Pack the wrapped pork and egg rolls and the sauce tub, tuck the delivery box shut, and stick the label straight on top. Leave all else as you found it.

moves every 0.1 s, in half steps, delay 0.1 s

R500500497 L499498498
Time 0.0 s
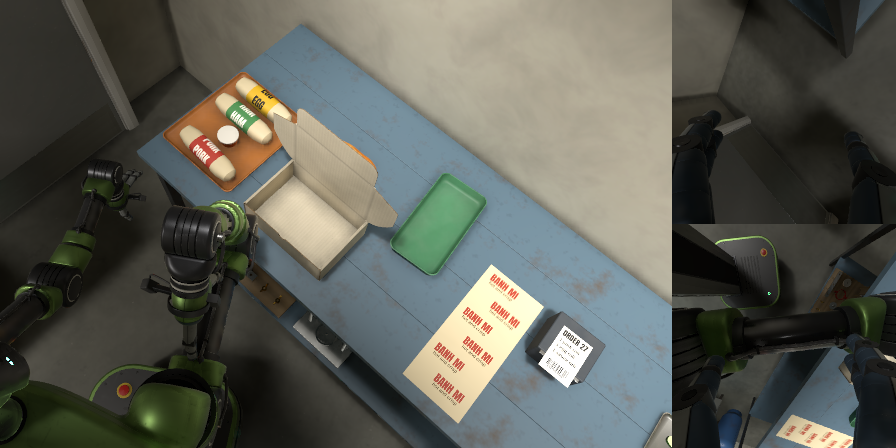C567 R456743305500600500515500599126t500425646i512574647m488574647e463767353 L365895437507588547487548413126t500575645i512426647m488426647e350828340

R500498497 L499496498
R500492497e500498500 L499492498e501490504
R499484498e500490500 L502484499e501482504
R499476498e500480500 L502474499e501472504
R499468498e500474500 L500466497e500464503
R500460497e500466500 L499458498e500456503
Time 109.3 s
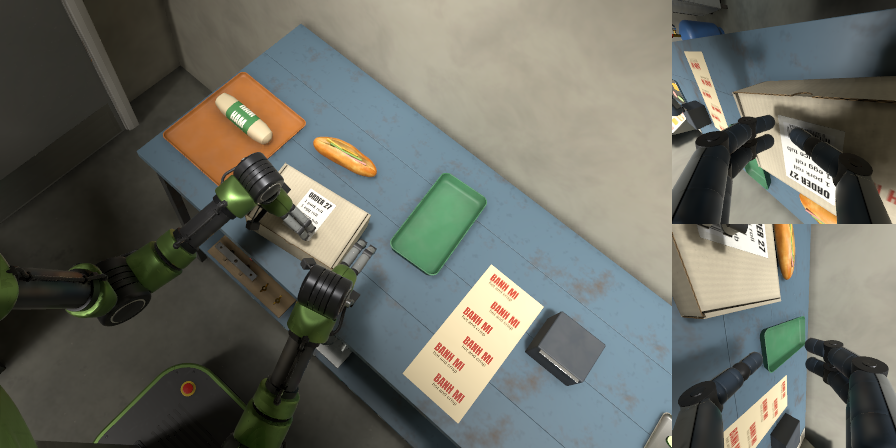C567 R532762340547555569531416545045t500468646i512530647m488530646e477753238 L500781364556579474448558563016t500515644i512482646m488483646e413749315

L486462495t500514502i500496500m500495500
L465452517500496497500t500523501i500488500m500487500
L438450537504492492500t500516499i500486500m500485500
L411458555506490491500t500506499m500489500
L396462565507488490500t500498499
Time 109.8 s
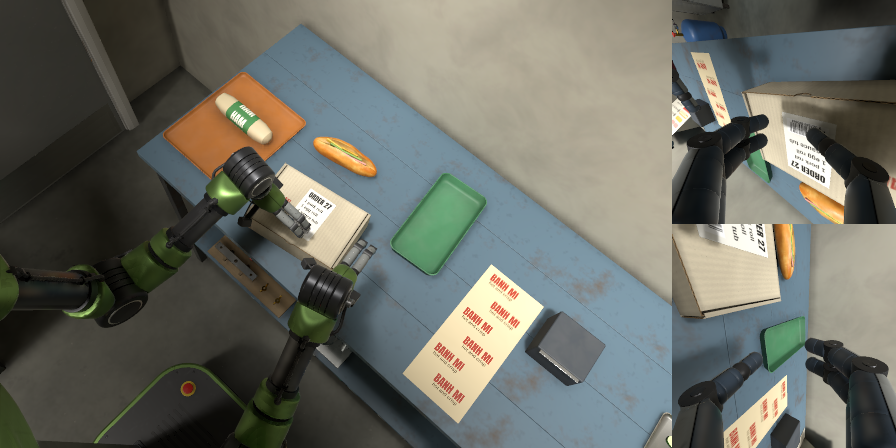C567 R532762340547555569531416545045t500468646i512530647m488530646e477753238 L496775365558578476447558562047t500536646i512473647m488473647e411750315

L390464570506486488500
L386466572507486487500
L386468572507486487500
L391470568509486488500
L422478547
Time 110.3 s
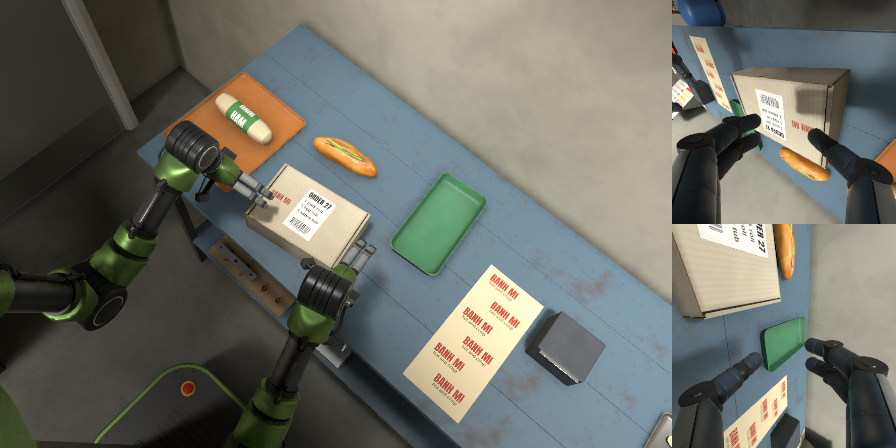C567 R532762340547555569531416545045t500468646i512530647m488530646e477753238 L473767380566573485447560560050t500534645i512467647m488467646e400752314

L458486524
L485494507502498499500
hold
hold
hold
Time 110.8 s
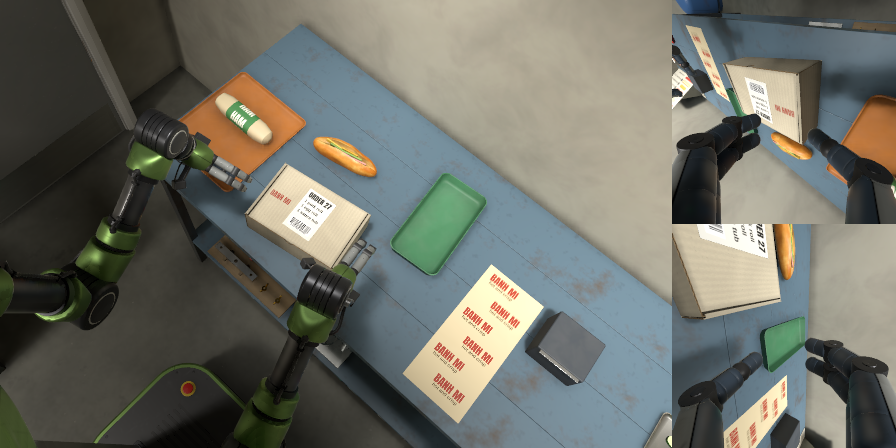C567 R532762340547555569531416545045t500468646i512530647m488530646e477753238 L463765387569571490446560559050t500534645i512467647m488467646e397753314

hold
hold
hold
hold
hold
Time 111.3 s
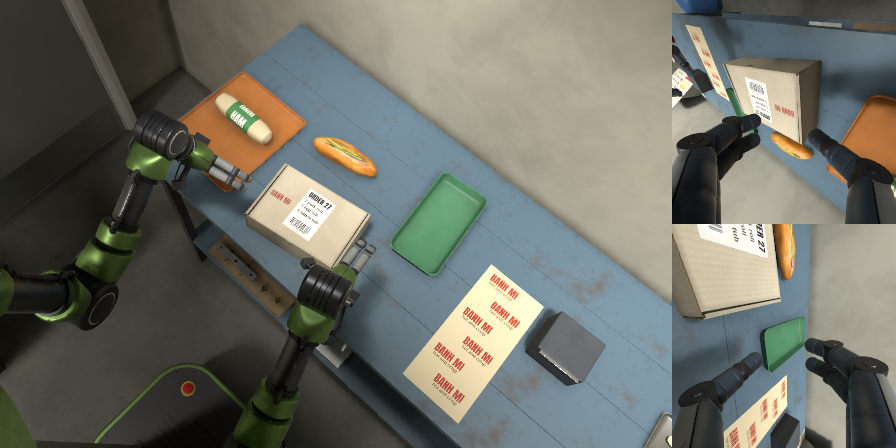C567 R532762340547555569530416545045t500468646i512530647m488530646e477753238 L463765387569571490446560559050t500534645i512467647m488467646e397753313

hold
hold
hold
hold
hold
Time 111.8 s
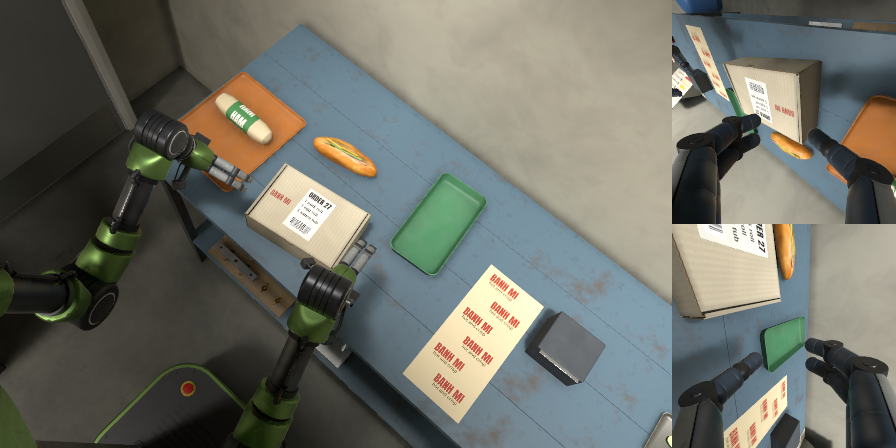C567 R532762340547555569531416545045t500468646i512530647m488530646e477753238 L463765386569571490446560559050t500534645i512467647m488467646e397753313

done
